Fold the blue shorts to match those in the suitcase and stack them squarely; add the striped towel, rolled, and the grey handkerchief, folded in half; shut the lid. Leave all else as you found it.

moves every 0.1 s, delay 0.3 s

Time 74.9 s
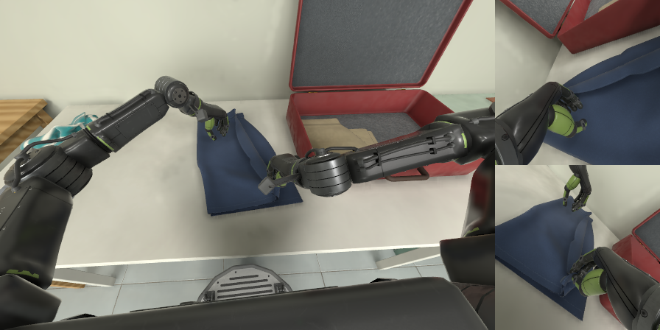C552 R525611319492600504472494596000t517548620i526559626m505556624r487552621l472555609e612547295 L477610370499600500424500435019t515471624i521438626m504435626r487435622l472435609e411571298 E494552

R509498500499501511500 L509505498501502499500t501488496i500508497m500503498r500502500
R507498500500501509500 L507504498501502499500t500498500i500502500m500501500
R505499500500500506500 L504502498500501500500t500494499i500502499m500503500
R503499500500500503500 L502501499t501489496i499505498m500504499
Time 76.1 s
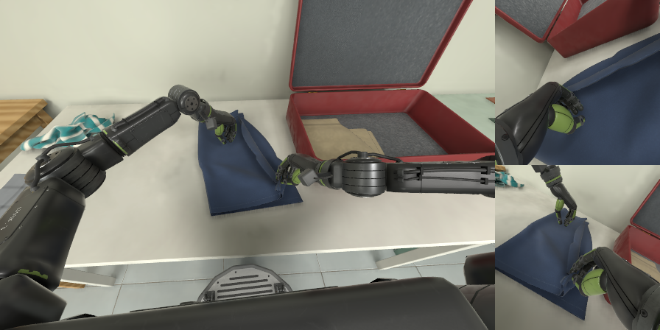C552 R529610320468595502476489596000t517548620i526559626m505556624r487552621l472555609e625552278 L483615369500600500421500439008t515465624i521441626m504442626r487441622l472439609e414573299 E494552

R499499498
hold
hold
L499499499
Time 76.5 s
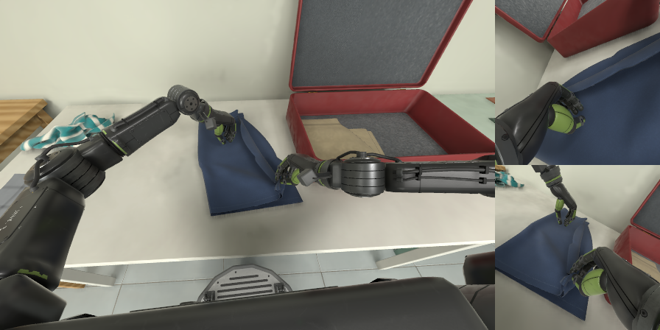C552 R529610320468595502476489596000t517548620i526559626m505556624r487552621l472555609e625552279 L482615369500600500421500439008t515465624i521441626m504442626r487441622l472439609e414573299 E494552

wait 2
Lt501500500i500499500
Lt517495499i501488502m499493502r500498500
Lt539477490i503453497m499474506r499488503l498494501
Lt546461475i504435485m499435497r497456501l492475499
Lt530450461i504438473m500425483r496432487l487458490
Lt503453459i503465478m501440472r497436475l489454480
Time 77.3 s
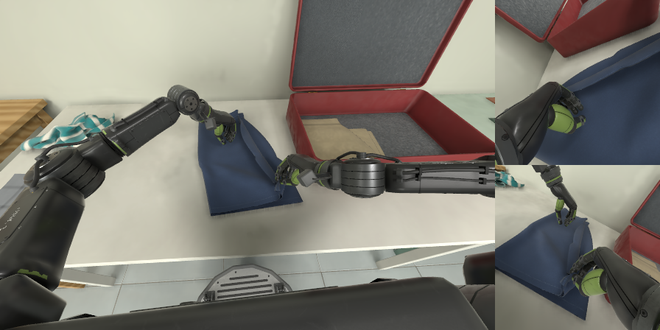C552 R529610320468595502476489596000t517548620i526559626m505556624r487552621l472555609e625552279 L482615369500600500421500439012t526462624i521432627m504437627r487439622l472438609e414573299 E494552

Lt494471474i501485488r499466481l496467479
Lt494487488i501493493l499483487
Lt493495498i500496495m500496495r499493493l501492493
hold
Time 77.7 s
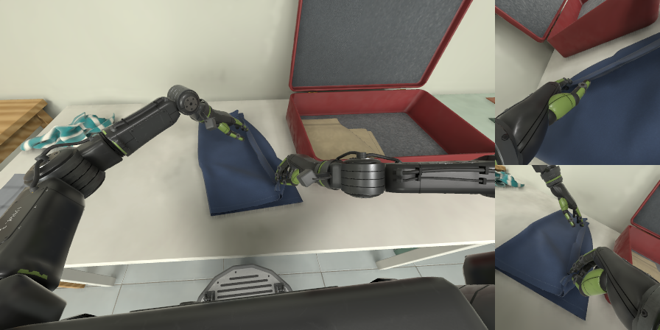C552 R529610320468595502476489596000t517548620i526559626m505556624r487552621l472555609e625552279 L482615369500600500421500439034t567410585i526364605m504359614r483372612l459396601e414573299 E494552

Li500497497
hold
Li501497496
Lt501500500
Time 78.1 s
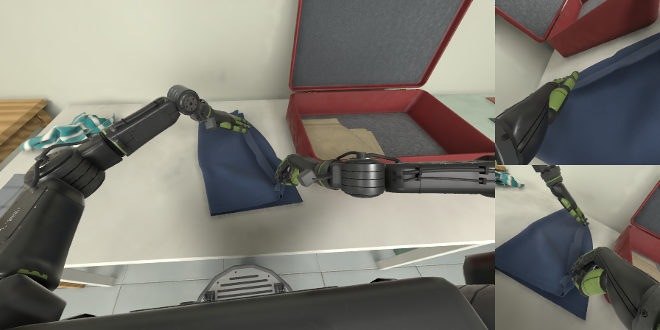C552 R529610320468595502476489596000t517548620i526559626m505556624r487552621l472555609e625552279 L482615369500600500421500439028t558397574i526359600m504347602r482356599l460377586e414573299 E494552

Li500501500
L495498496500501500500i500501501
L490498493499502501500t501500500
L485497489499502502500t499500500
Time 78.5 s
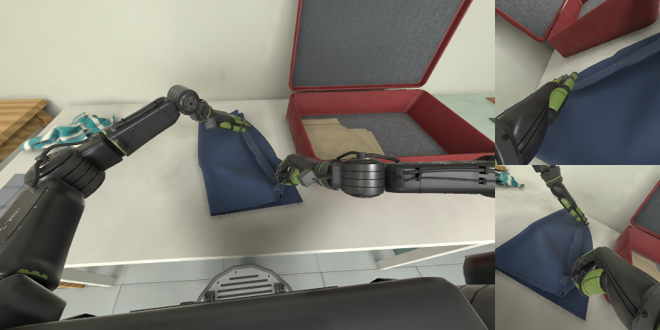C552 R529610320468595502476489596000t517548620i526559626m505556624r487552621l472555609e625552279 L482615369500600500421500439030t557396574i527356596m504347602r482355598l460377586e414573299 E494552

L481497486498503502500
L480497482498504503500t499500500
L482498479497505503500e483495491
L490501476497506504500t498499500
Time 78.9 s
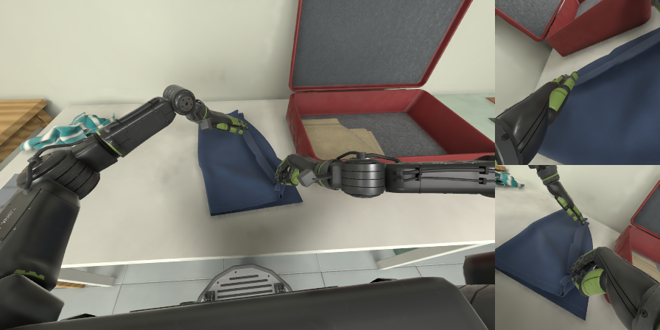C552 R529610320468595502476489596000t517548620i526559626m505556624r487552621l472555609e625552279 L478614366497600499419498441030t557397574i527357597m504347602r482355598l460377586e409573296 E494552

L498504475497506504500t499499500
L503508475498505503500t501500500
L504512476498505503500
L504512480498504502500
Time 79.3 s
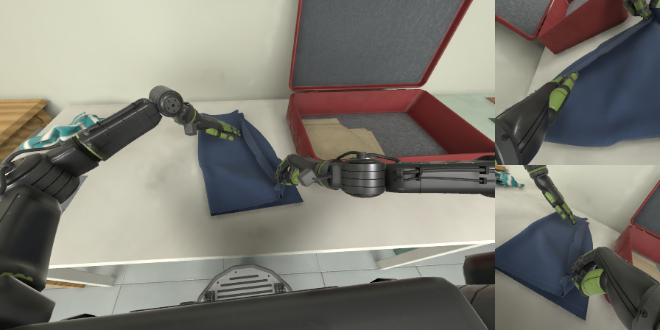C552 R529610320468595502476489596000t517548620i526559626m505556624r487552621l472555609e625552279 L472614358493600496416492447029t556396574i527357597m504347602r482355598l460377586e404571294 E494552

L503509486499503501500t499500500
L502505492
hold
hold
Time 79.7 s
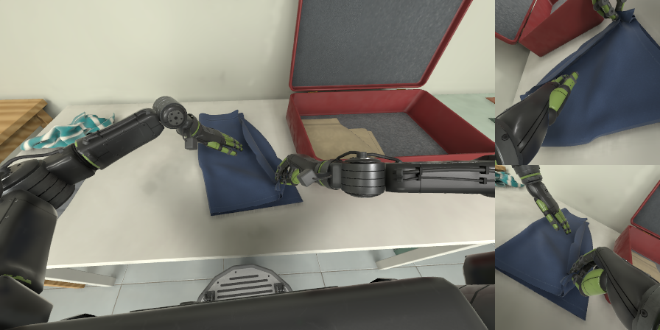C552 R529610320468595502476489596000t517548620i526559626m505556624r487552621l472555609e625552279 L473619347488599494412487454029t557396574i527357597m504347602r482355598l460377586e401574291 E494552

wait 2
R500500499 L500500500
Re499494502 Le501494500
Re498491503 Le501491499
Re498491503 L499499499e501491499
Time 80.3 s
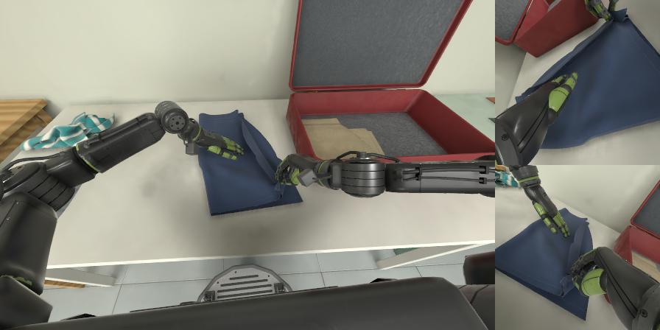C552 R529610320468595502476489596000t517548620i526559626m505556624r487552621l472555609e625552279 L474620346488599494412486455029t556396574i527357597m504347602r482355598l460377586e401574291 E494552

Re498492503 Le501492498
Re498490503 Le502490498
Re498489503 Le503489498
Re497490503 Le503489498
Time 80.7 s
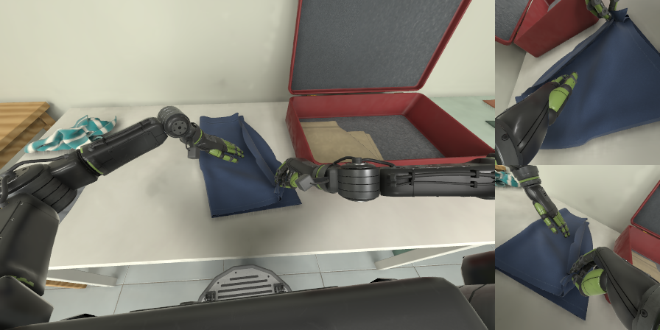C552 R529616320468595502475489596000t517548620i526559626m505556624r487552621l472555609e624553280 L474626346488599494412486455029t556396574i527357597m504347602r482355598l460377586e402575291 E494552

R499499500e498491503 L500499499e503490499
R499498499e498492502 Le502492499
Re499494501 Le502494499
L499498499
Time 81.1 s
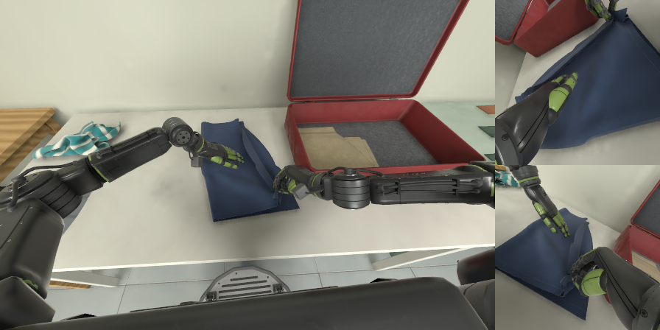C552 R529624320468595502475489596000t517548620i526559626m505556624r487552621l472555609e623558281 L473634346488599494412486455029t556396574i527357597m504347602r482355598l460377586e402580290 E494552

hold
hold
hold
hold
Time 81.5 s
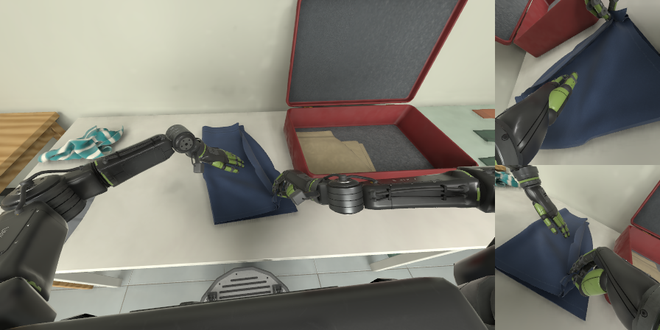C552 R529629320468595502475489596000t517548620i526559626m505556624r487552621l472555609e622561282 L474639346488599494412486455029t556396574i527357597m504347602r482355598l460377586e403582289 E494552

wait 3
L502500498
L504501496
L508503494500501500500
L510503494
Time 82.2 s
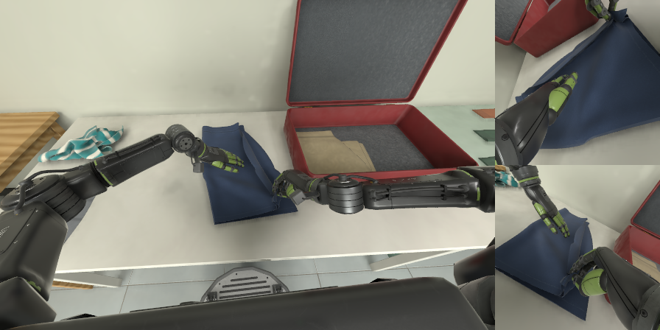C552 R529628320468595502475489596000t517548620i526559626m505556624r487552621l472555609e623561282 L474638346488599494412486455029t556396574i527357597m504347602r482355598l460377586e403582289 E494552

R500499499501501501500 L511502496
R500498499502502501500 L511500499500501500500
R500498498503503501500 L512499501
R500499498503504501500 L512499502
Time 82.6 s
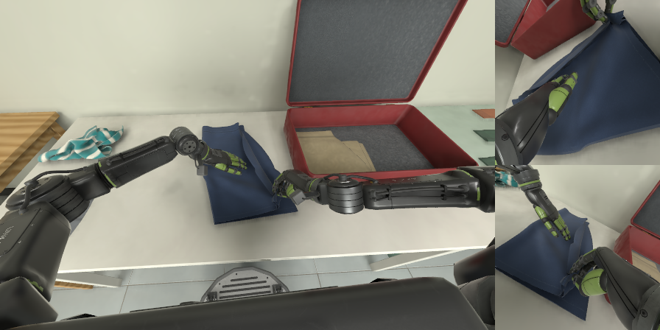C552 R529628320468595502475489596000t517548620i526559626m505556624r487552621l472555609e623561282 L477640344488599494412486456029t556396574i527357597m504347602r482355598l460377586e404583290 E494552

R500499498504505502500 L512499503
R500499498504505502500 L512498503
R501499498505505502500 L511497503
R501499498505506502500t502522488 L511495503500500500500
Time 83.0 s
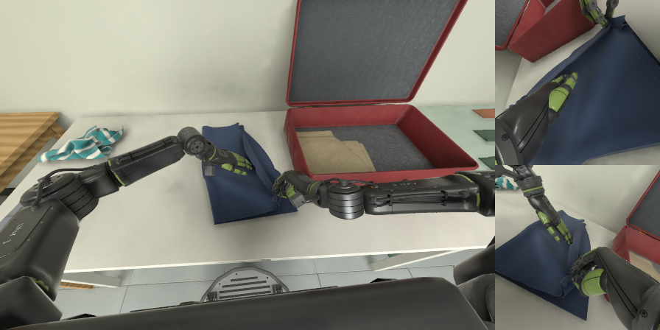C552 R529628320466594508481485597000t517548620i526559626m505556624r487552621l472555609e623563281 L483640345487599494411486456029t556396574i527357597m504347602r482355598l460377586e409584292 E494552

R501500497505507502500 L510492503
R501500497505507502500 L508490502
R502500498505507503500m500491496l500499500 L508491502
R503500498506507503500 L509492503e508493506
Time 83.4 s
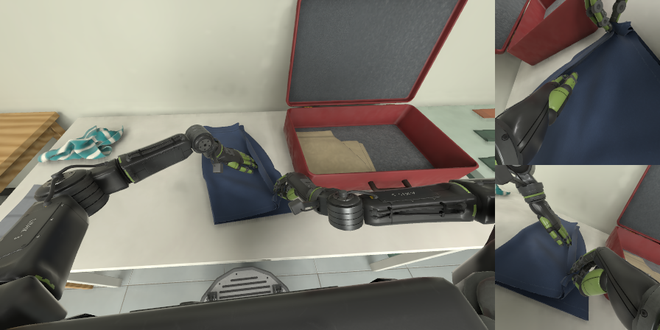C552 R529628320464592518490477597000t517549620i526559626m505556624r487552621l472555609e622567280 L488639347487599494411486456029t556396574i527357597m504347602r482355598l460377586e414583295 E494552

R504501498506508503500r500499500 L510493503
R504502498505508503500t503522487i494479491 L511494503
R505503498504507503500 L511498503
R505503498504507503500 L511500503
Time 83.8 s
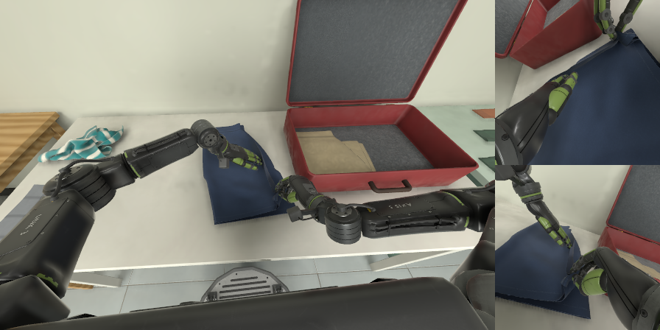C552 R530629320463588528500470595000t517549620i526559626m504556625r487552621l472554609e622571280 L491636348487599493411486456029t556396574i527357597m504347602r482355598l460377586e416582297 E494552

R504503498504507503500i500477491 L511503502
R504503499504507502500t505522488e495508503 L510505502
R504503499504507502500m501491496 L509506503
R504503499503507503500t503523487l500499500 L510505503
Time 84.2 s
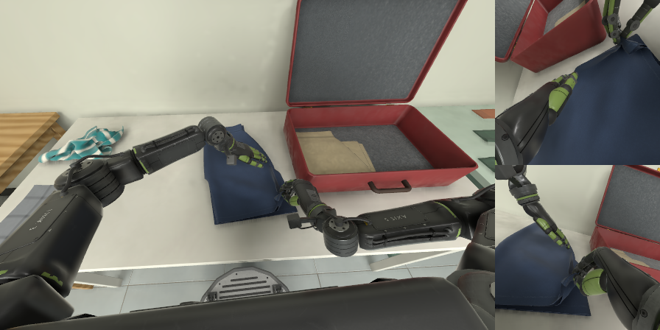C552 R533630320462584539513463592000t514549620i520561626m504556625r487551621l472554609e620577278 L497636350487599493411486456029t556396574i527357597m504347602r482355598l460377586e422582299 E494552

R504504499503507503500m500490496r500499500 L510505502
R505505499504506503500i493479491 L510504502
R504504499503505503500 L508503502
R503503499502504502500t504524486l501499500 L506502501
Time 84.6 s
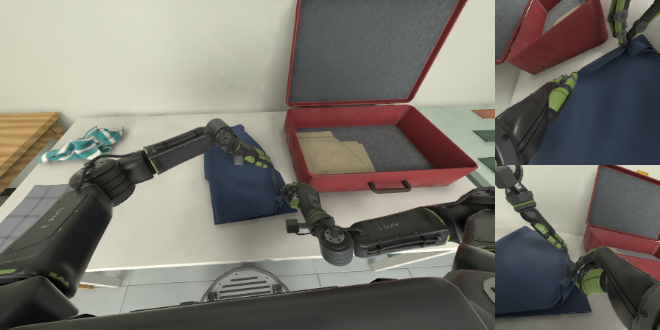C552 R534632320463580546523460589000t516549620i527558626m504556625r487551621l472553609e619580279 L501639351487599493411486456029t556396574i527357597m504347602r482355598l460377586e426583300 E494552

Rm502491495r500499500
Rl500499500 L500499499
hold
hold
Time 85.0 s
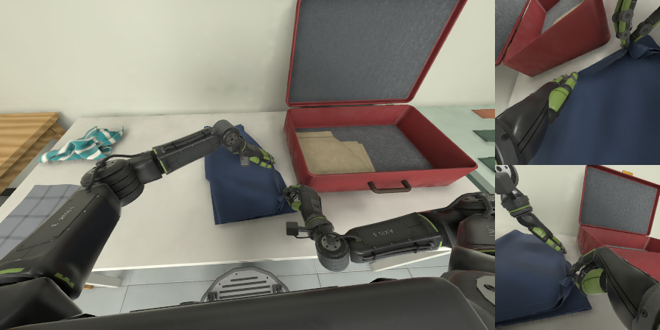C552 R536634320463576553532457584000t516549621i526558626m503555625r487550621l472552609e618584278 L505641353487599493411486456029t556396574i527357597m504347602r482355598l460377586e430583301 E494552

L500498500
R500499501 L500499502 B498500500
R499499504 L499499505 B495500500
R499498506 L499498506 B492500500
R499498508 L499497508 B490501500
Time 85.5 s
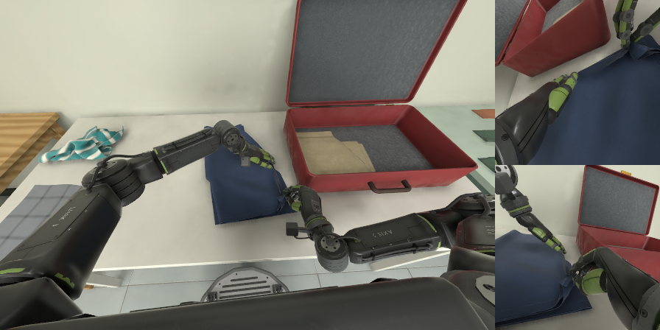C552 R536634320463576553532457584000t516549621i526558626m505555625r487549621l472551609e618583278 L505641353487599494411486456029t556396574i527357597m504347602r482355598l460377586e430583301 E494552

R499499510 L498499510 B489501500
R498499512 L498499512 B488501500
R498499513 L499499514 B486500500
R499499514e498495507 L499499515 B485500500
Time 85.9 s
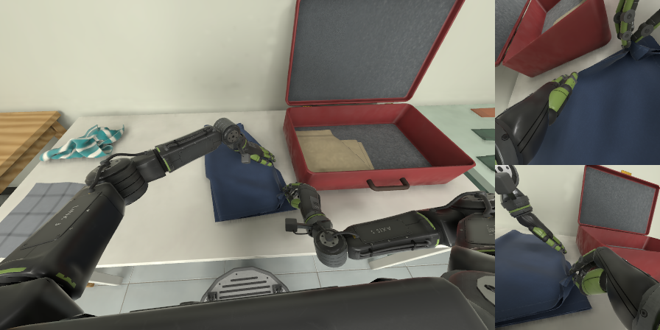C552 R536634324463576553532457584000t516549621i526558626m505555625r487549621l472551609e617583279 L505640356487599493411486456029t556396574i527357597m504347602r482355598l460377586e433583301 E494552

R499498514 L499498513 B485501500
R499498514 L498498514 B485501500
R498499513 L498499514 B485501500
R498499513 L499499513 B486501500
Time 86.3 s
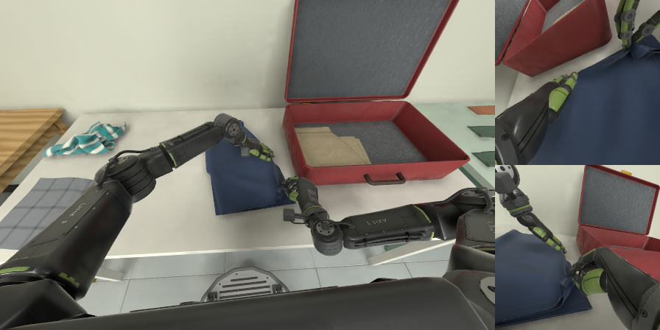C552 R536634330463576553532457584000t516549621i526558626m505555625r487549621l472551609e616581281 L505641363487599493411486456029t556396574i527357597m504347602r482355598l460377586e438582302 E494552

R499499512 L499499512 B488500500
R499498509 L499499510 B489500500
R500499508 L499499508 B491500500
R499499505 L498498505 B494500500
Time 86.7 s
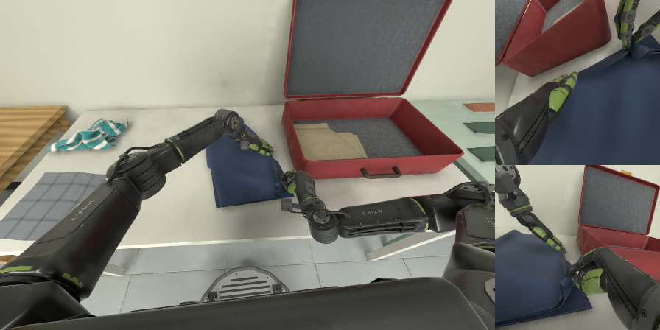C552 R536634337463576553532457584000t516549621i526558626m505555625r487549621l472551609e616580283 L504640369488599493411486456029t556396574i527357597m504347602r482355598l460377586e445580304 E494552

R499499503 L499498503 B496500500
hold
hold
L499499499
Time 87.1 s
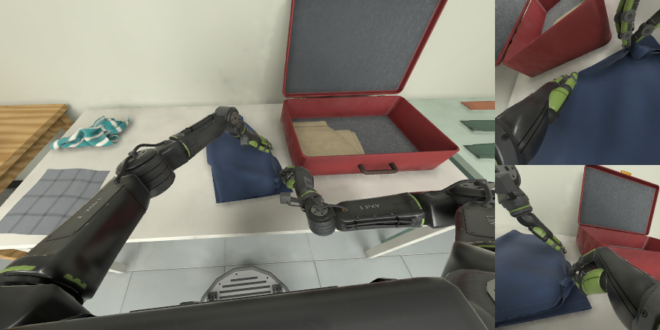C552 R535634340463576553532457584000t516549621i526558626m505555625r487549621l472551609e615580284 L504640372488599493411486457029t556396574i527357597m504347602r482355598l460377586e448579305 E494552

hold
hold
hold
Rt503521489i493480492m500492496r500501500l500501500
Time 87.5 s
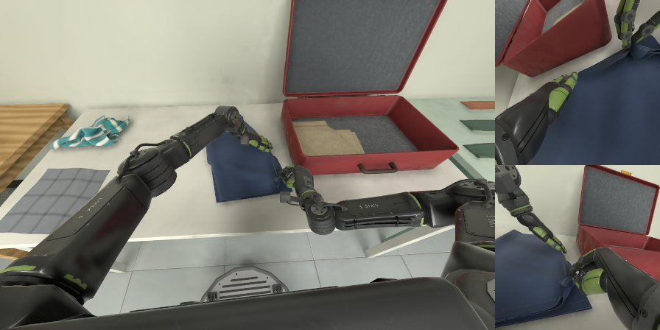C552 R536634340463577553532457584000t516549621i526558626m505555625r487549621l472551609e615580284 L504641373488599493411486456029t556396574i527357597m504347602r482355598l460377586e449579304 E494552

Rt501508496i494487495m500496498r500504501l500504500
Rt500493502i497496498m500501500r500507500l500505500
Rt500487504i501497499m500503501r500507500l500506500
Rt500487504i500497498m500503500l500505500
Rt500491502i500499499
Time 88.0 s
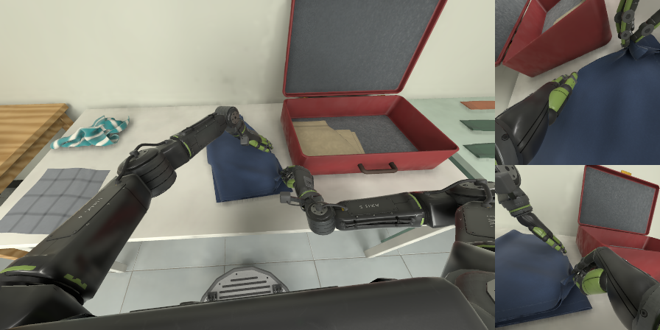C552 R536634340463576553532457584000t515549621i520560627m504555625r487551621l472553609e615580284 L504641373487599493411486456029t556396574i527357597m504347602r482355598l460377586e449579304 E494552

Rt500494501i500503500m500504500r500504500l500505500
Rt500498500m500503500
Ri500503500
hold
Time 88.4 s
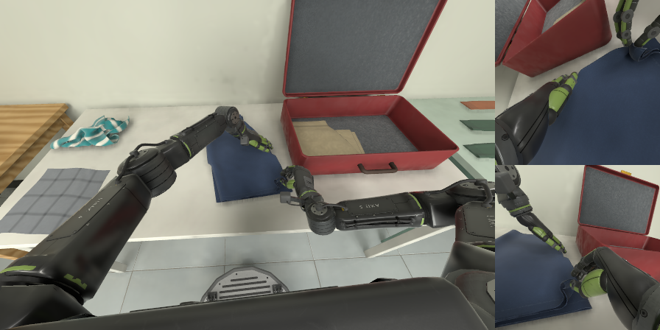C552 R536634340463577553532457584008t515534625i521557625m504558625r487558621l472560609e615580284 L504641373487599493411486456029t556396574i527357597m504347602r482355598l460377586e449579304 E494552

Rt500497500i500504500m500503500r500503500l500503500
hold
hold
Rm500501500
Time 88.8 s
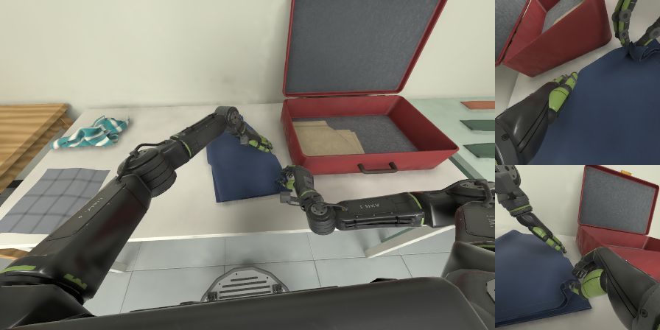C552 R536634340463577553532457584013t515533625i521561625m504561625r487562621l472564609e615580284 L504641373487599493411486456029t556396574i527357597m504347602r482355598l460377586e449579304 E494552

R499496499499500499500t500498500i500501500m500502500r500502500l500502500
R498490497496501498500
R498483497493501496500t500496500i500503500m500503500r500503500l501503500
R498477497490500495500
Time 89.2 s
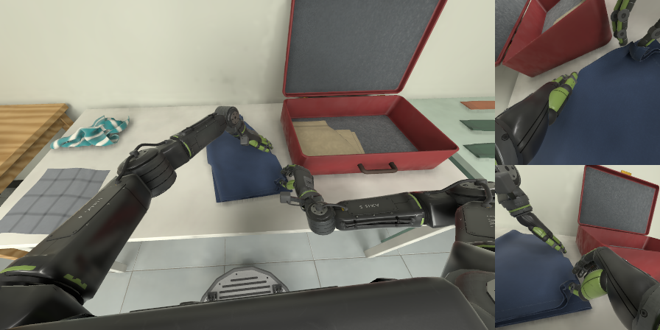C552 R536634340464577552532457585019t515530625i521564625m504564625r487564621l472567609e615580284 L504641373487599493411486456029t556396574i527357597m504347602r482355598l460377586e449579304 E494552

R498474498488499494500t500497500i500503500m500503500r500503500l500503500
R498473500487496493500
R498474502488494492500t500498500i500502500m500502500r500502500l500502500e502472508
R498474503488494493500
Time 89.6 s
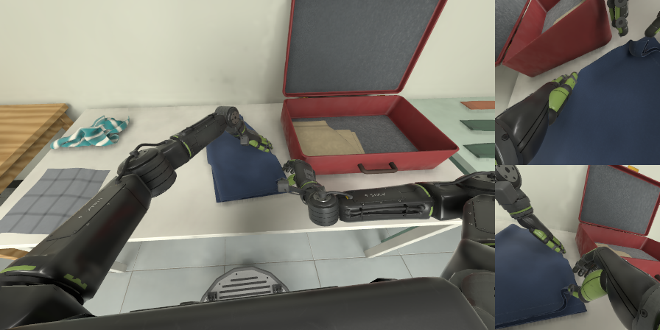C552 R535627339469585543530466589025t515526625i521567625m504567625r487567621l473569609e616576285 L504641373487599493411486456029t556396574i527357597m504347602r482355598l460377586e449579304 E494552

R499475504489494493500t500496500i500505500m500504500r500504500l500504500
R500474505490493493500i500504500
R504474506491492493500t501493500i500507500m500507500r500507500l500507500
R510475509493492494500
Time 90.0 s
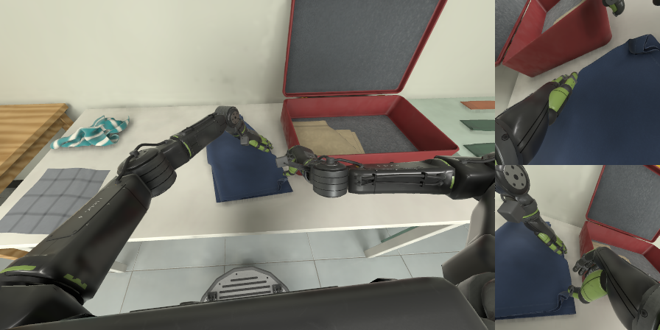C552 R535615340477595522519482596031t514524625i521570625m504570625r487571622l473572609e617562289 L504641372487599493411486456029t556396574i527357597m504347602r482355598l460377586e449579304 E494552

R515478511494493495500t500492500i500507500m500507500r500507500l500507500
R518480512495494495500m500505500
R519482513496494495500t500493500i500506500m500507500r500506500l500506500
R520483514496494495500
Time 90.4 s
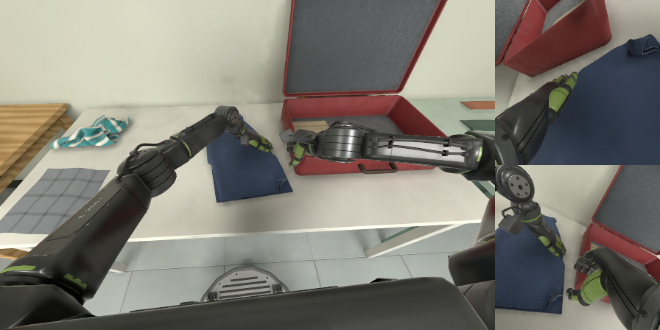C552 R540605343484598509507492599046t515516625i521577625m504578625r487578622l472580609e619554287 L504641372487599493411486456029t556396574i527357597m504347602r482355598l460377586e449579304 E494552

R518486512497495496500t500496500i500504500m500504500r500505500l500504500e505491493
R515490509498497497500i500503500r500503500e503492495
R509493505499498498500
R503496501499499499500
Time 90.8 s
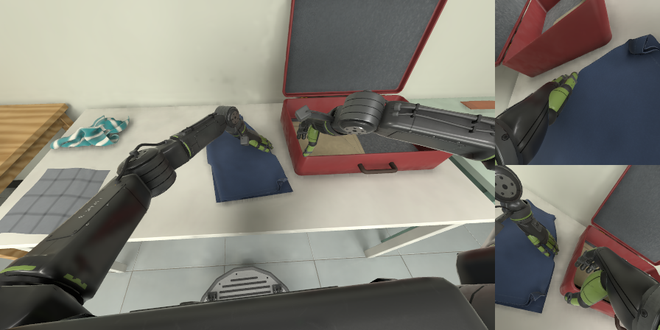C552 R548598348489599502499498600058t515510625i521583625m504584625r487584622l472586609e621551284 L504641372487599493411486456029t556396574i527357597m504347602r482355598l460377586e449579304 E494552

hold
R499499499
hold
R501499500t500499500m500501500 L498498498
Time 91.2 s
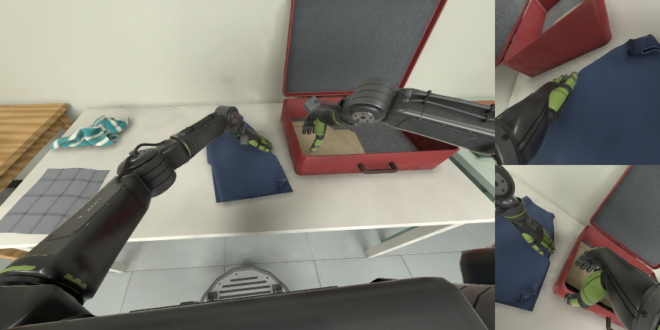C552 R552596350492600500496500600062t515509625i521585625m504585625r487586622l472588609e622549283 L504640372487599493411486456029t556396574i527357597m504347602r482355598l460377586e449579304 E494552

R505498501 L497496497
R511497503500500499500t500498500i500501500m500502500r500501500l500501500 L496495495500501500500
R516497505501500498500m500501500 L494494494
R519496506501500498500t500498500i500502500m500502500r500502500l500502499 L493493492500502500500e487497500
R519496506500500498500 L493493491500502500500
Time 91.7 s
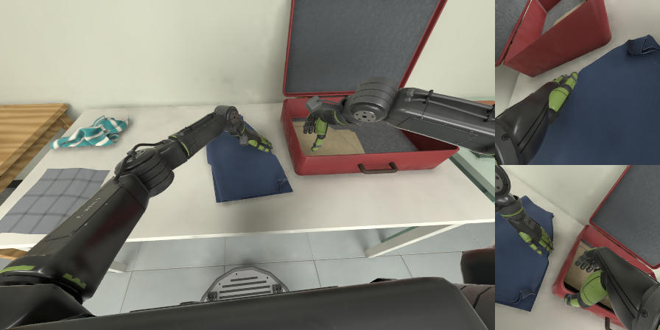C552 R554596351492600499496500600063t515508625i521586625m504586625r487586622l472589609e623549282 L503639372487599493411486457029t556396574i527357597m504347602r482355598l460377586e446579304 E494552

R519496506500500497500t500498500i500503500m500502500r500503500l500503499 L493492489500502500500
R519496506500500497500l500504499 L492494487500502500500
R516496505501500497500t500497500i500503500m500503500r500503500l500505498 L492495484500503499500
R510497503501500497500m500502500l500502499 L493496481500504499500
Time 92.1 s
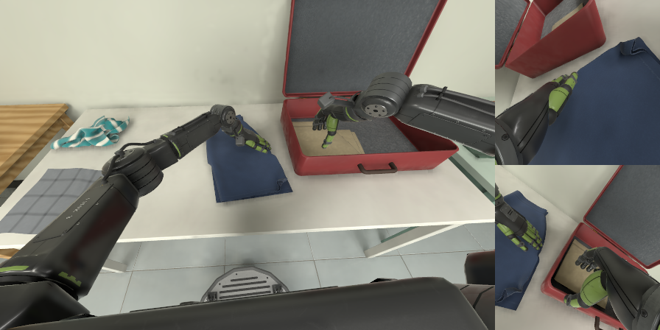C552 R563596354495600500496500600067t515506625i521588625m504588625r487589622l473588610e625549278 L501637368487599494410486459029t556396574i527357597m504347602r482355598l460377586e439578304 E494552

R505498501 L493498479500506500500
R502498500500500498500 L493500478500507500500
R500498499500500499500l500499500 L494502477499507500500
Rl500501500 L496502477499507500500
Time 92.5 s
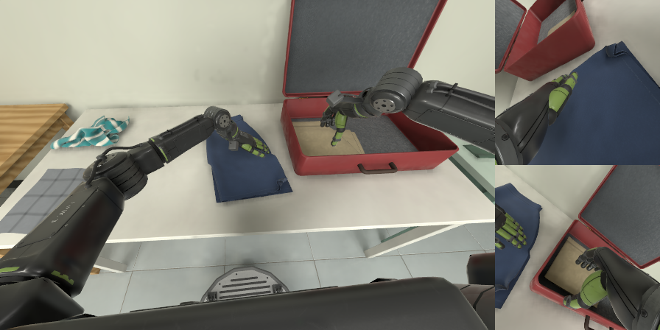C552 R569595356499600500496500600072t515503625i521591625m504590625r487591622l472592608e625549277 L498636361487599496407486465029t556396574i527357597m504347602r482355598l460377586e430580302 E494552

Rl500501500 L497503478500507500500
R499499499 L497503478500507500500e489502496
L498503478500507500500e490502496
L499502478500508500500e492502496
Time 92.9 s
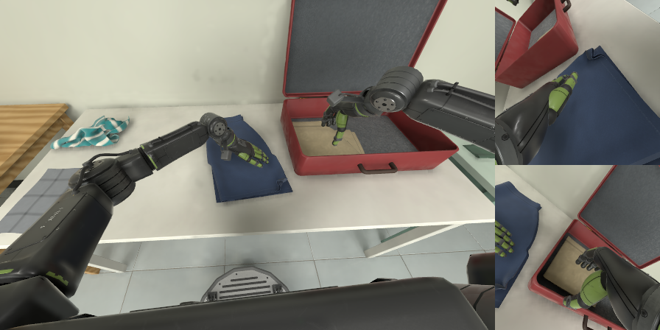C552 R569594356500600500496500600073t515503625i521591625m504590625r487591622l472593608e625549277 L496637353487599497404486474029t556396574i527357597m504347602r482355598l460377586e425582300 E494552

L502502478499506500500
L506501479499504500500
L510502482
L515501485
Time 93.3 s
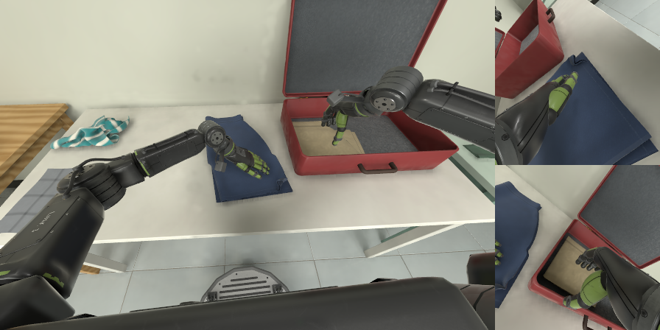C552 R569594356500600500496500600073t515503625i521591625m504590625r487591622l472593608e625549277 L496639344486599498402486485029t556396574i527357597m504347602r482355598l460377586e420583298 E494552

L518500487
L518500488
L517501487
L517501487
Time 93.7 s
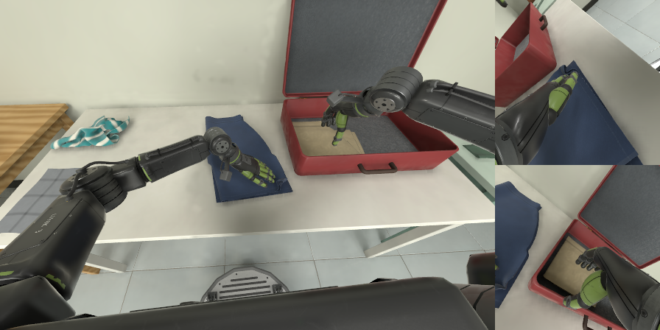C552 R569595356500600500496500600073t515503625i521591625m504590625r487591622l472593608e625549277 L502640336486599498402486487029t556396574i527357597m504347602r482355598l460377586e421585298 E494552

L517501487
L517502487
L517502487
L517501487
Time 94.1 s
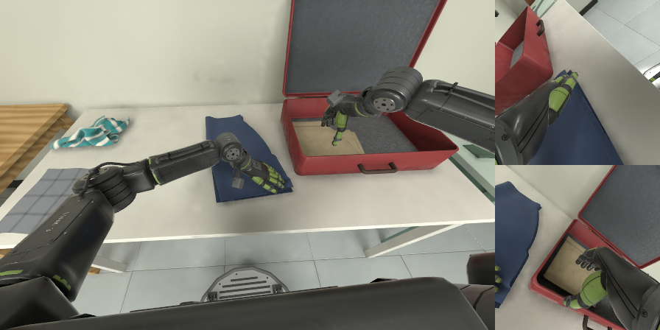C552 R569595356500600500496500600073t515503625i521591625m504590625r487591622l472593608e625549277 L509640332486599498402486487029t556396574i527357597m504347602r482355598l460377586e425586298 E494552

L515497488
L510492491
L505486495
L501481499e500490505
